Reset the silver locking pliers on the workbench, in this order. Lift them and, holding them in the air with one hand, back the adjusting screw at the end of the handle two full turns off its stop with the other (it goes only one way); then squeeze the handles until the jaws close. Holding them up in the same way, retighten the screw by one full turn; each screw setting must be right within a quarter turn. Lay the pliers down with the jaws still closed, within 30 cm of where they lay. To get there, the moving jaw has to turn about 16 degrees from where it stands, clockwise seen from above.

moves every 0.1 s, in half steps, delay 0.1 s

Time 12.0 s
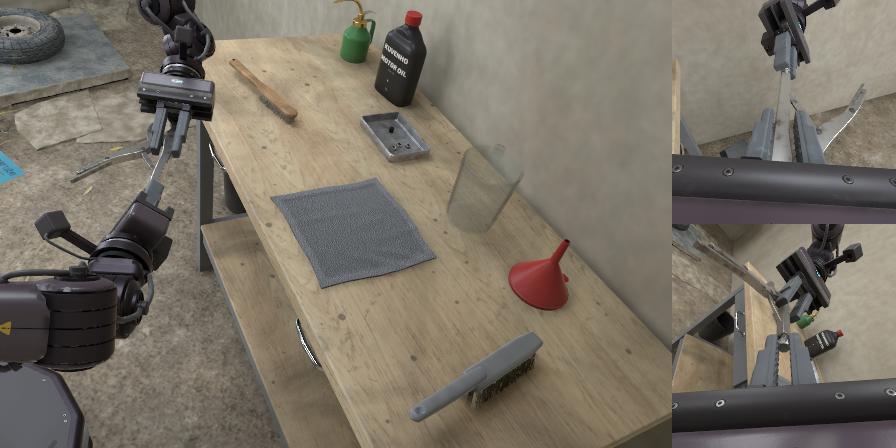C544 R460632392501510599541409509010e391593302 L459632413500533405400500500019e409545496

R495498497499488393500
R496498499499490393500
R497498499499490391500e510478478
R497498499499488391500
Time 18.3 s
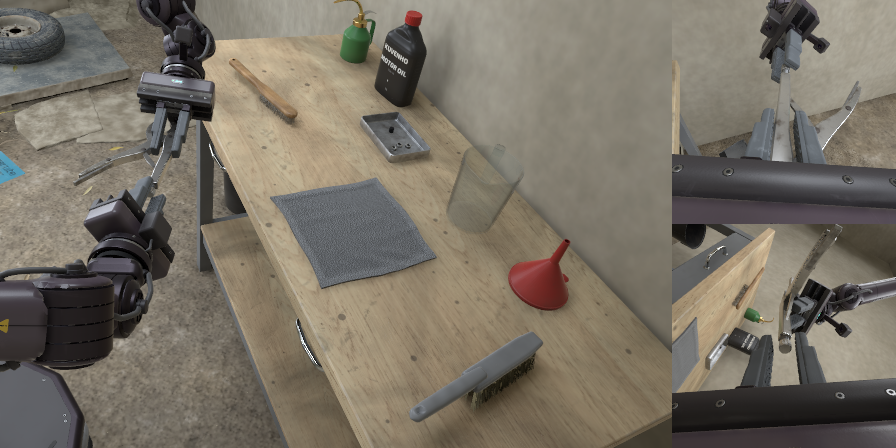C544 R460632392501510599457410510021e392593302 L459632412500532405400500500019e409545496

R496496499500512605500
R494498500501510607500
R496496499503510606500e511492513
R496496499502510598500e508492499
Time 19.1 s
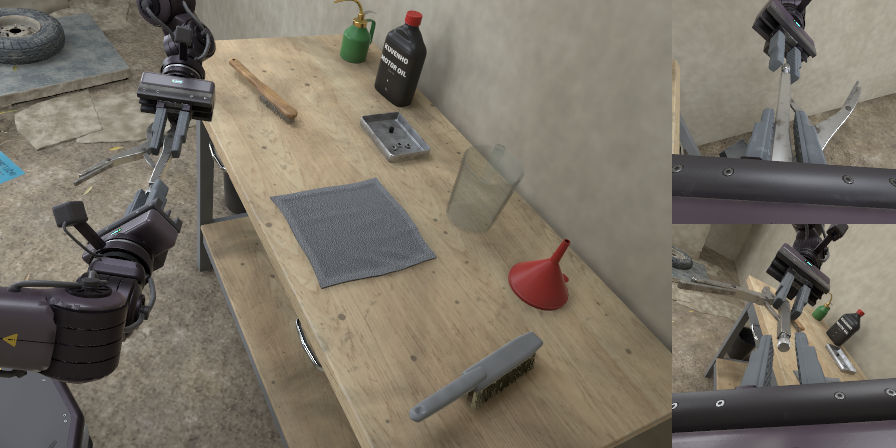C544 R460632392500510600576436506021e392594307 L459632412500532405400500500019e409545496

hold
hold
hold
R493496498
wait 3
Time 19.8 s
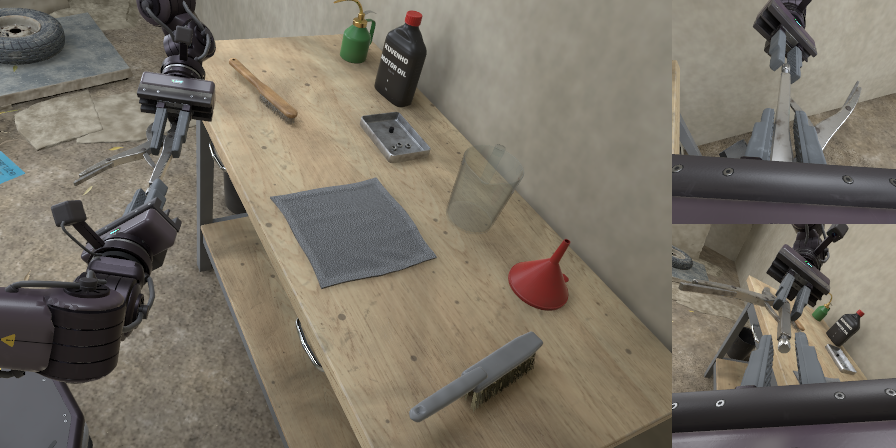C544 R459632392500510599576435506021e392594307 L459632412500532405400500500019e409545496

R496498499500500500479
hold
hold
hold
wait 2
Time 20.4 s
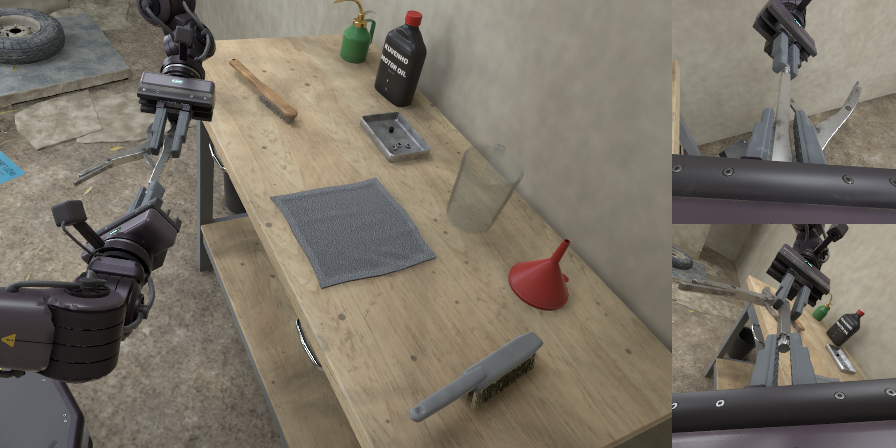C544 R460632392500510599576435506010e392594307 L459632413499532405400500500019e409545496

R496498499498498475500
R496498499499494433500
R495498497500490403500
R497496497499490393500
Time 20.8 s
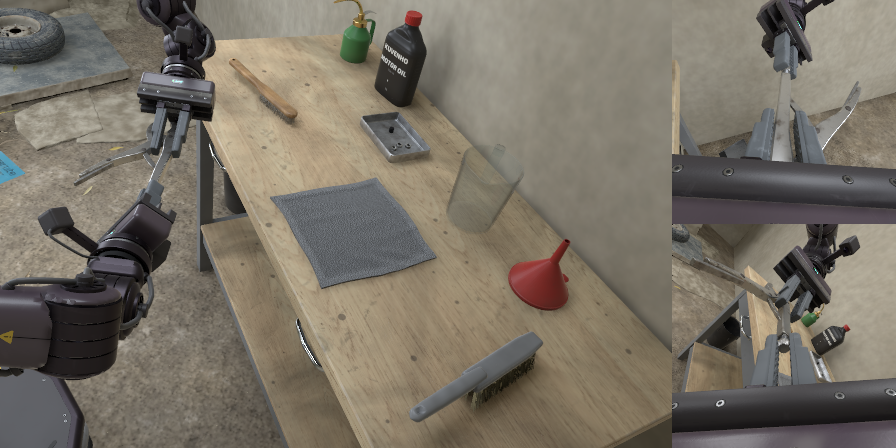C544 R459632392501510599550414508010e391594305 L459632413499533405400500501019e409545496

R496496499499490391500e507484475
R496498499499488391500
R496498499499488393500
R496498499499490393500
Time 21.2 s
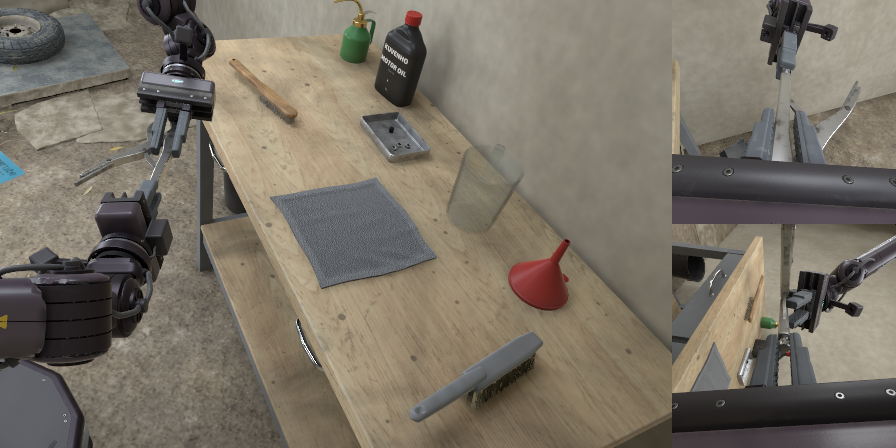C544 R460631392501510600470405510010e392591300 L459632413500533405400500500019e409545496

R496498499499490393500
R495498497499488393500
R497498497499488391500
R497498499499490391500
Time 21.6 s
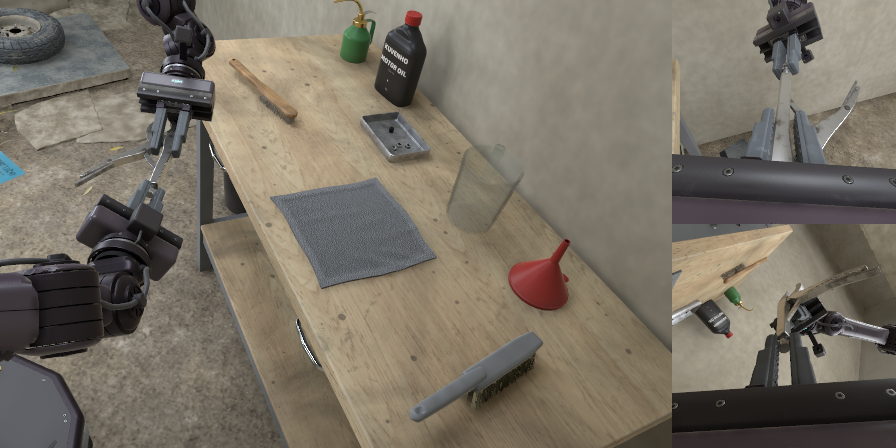C544 R459631392501510600410457505010e393588295 L459632413500533406400500500019e409545496

R497498499499490393500
R496498499499490393500
R496498499499490393500
R497498499499488393500
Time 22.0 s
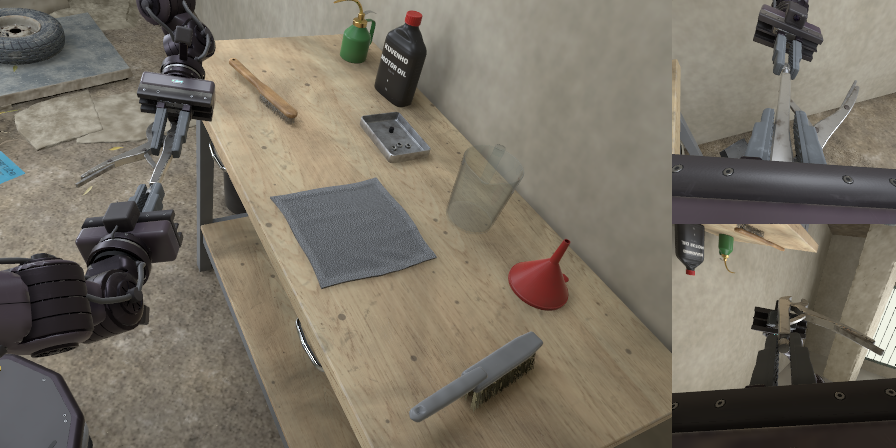C544 R459631392501510600407537497010e394585291 L459632413500533406400500500019e409545496

R497498499499488393500
R497498499499490393500
R497498499499490393500
R497498499499490393500
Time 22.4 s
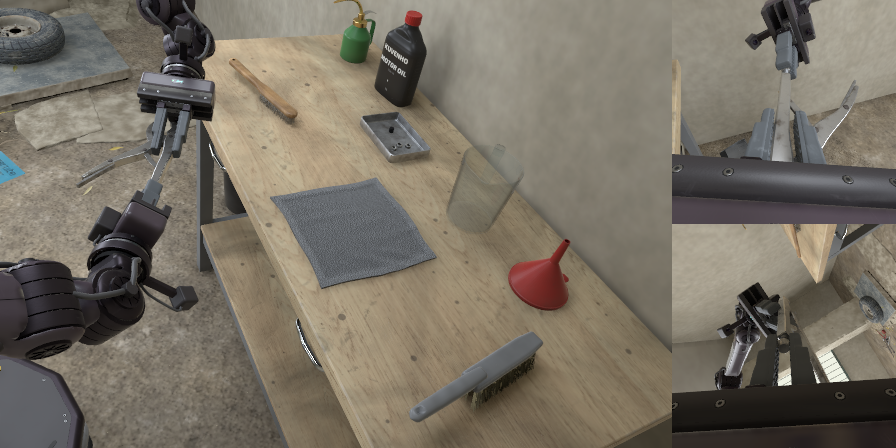C544 R459631392501510599464593491010e396581290 L460632413500533405400500500019e409545496

R497498499499490393500
R497498499499490393500
R498498501499490393500
R498498501499490391500e520482517
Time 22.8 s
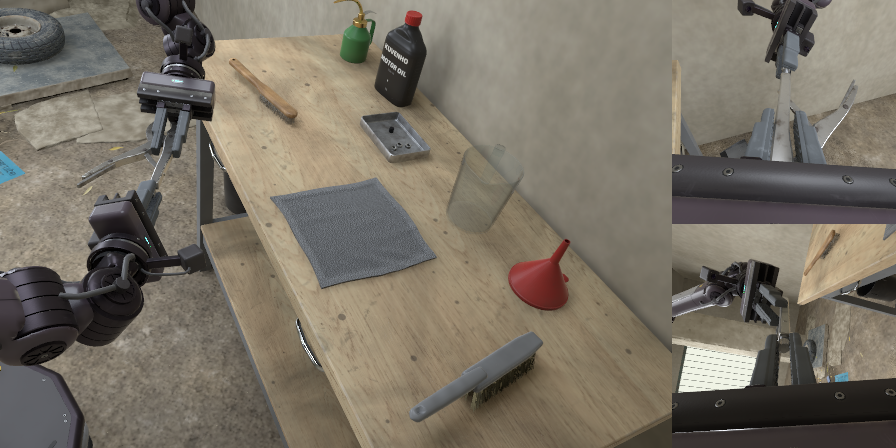C544 R459631392501510599544589491010e398577289 L459632413500532405400500500019e409545496

R496498501499488391500
R496498499499488393500
R496498499499488393500
R497496499499488393500
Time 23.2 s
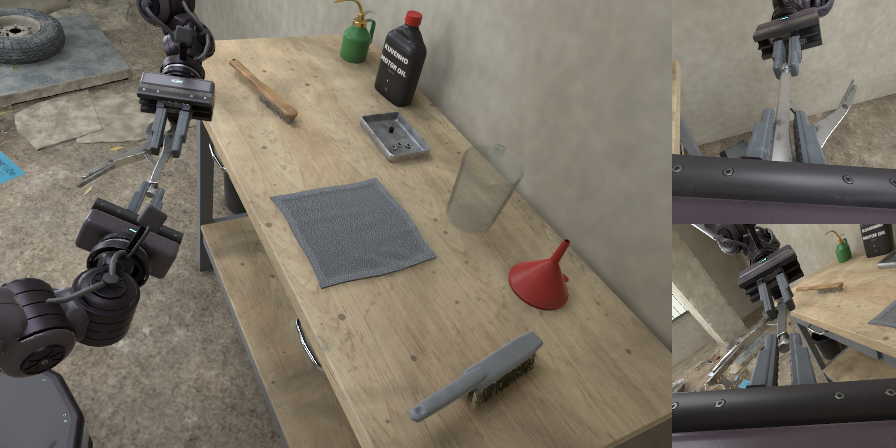C544 R459632392501510599596528496010e402573292 L459632413500532405400500500019e409545496

R496496501499488393500
R496498501499488393500e504504513
R496498501501492418500
R496498499500496460500
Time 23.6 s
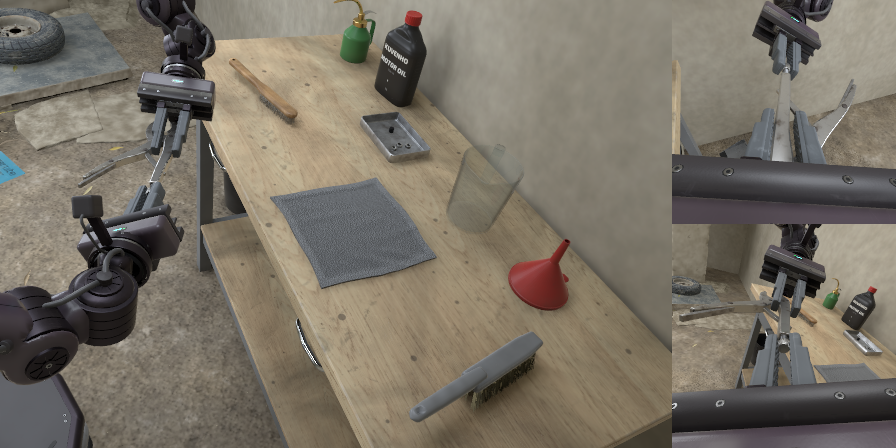C544 R460631392501511599587451505010e404571295 L459632413500532405400500500019e409545496

hold
R496498499500500500500
hold
R496498501500500500512
hold
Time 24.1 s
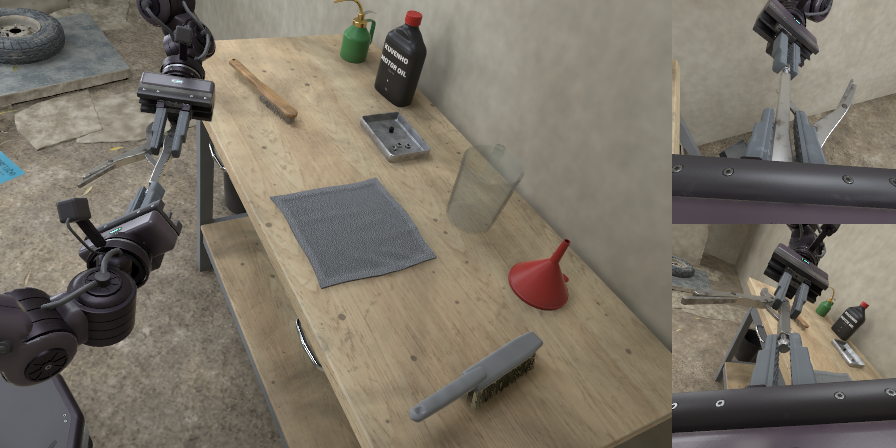C544 R459631392501511599582443505010e405571295 L459632413500532405400500500019e409545496

hold
R496498499
hold
hold
R498496486
